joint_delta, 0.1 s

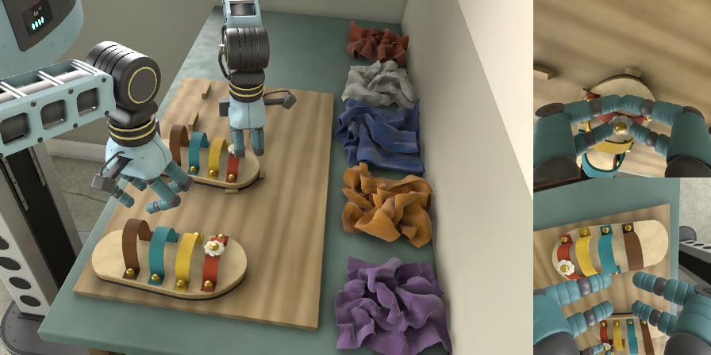R joints 106 72 -113 136 -93 81 73, 344 -240 140, 0 -1 -100, -98 18 0, 20, tips 19 -18 109, 19 18 109, -19 18 109, -19 -18 109. L joints 86 13 -103 86 -93 75 1, 454 -5 66, 0 0 -100, 30 -96 0, 0, tips 19 6 109, 19 -7 109, -19 -18 110, -19 16 110. Torso joints 703. Base. Camera 569 -697 663, -7 72 -69, 99 14 4

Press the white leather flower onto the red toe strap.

R500500500500500500500499t500500500i500500500m500499500r500501500 L491497495493493492498500t500499499i500501499m500504498r500496498 B500500500
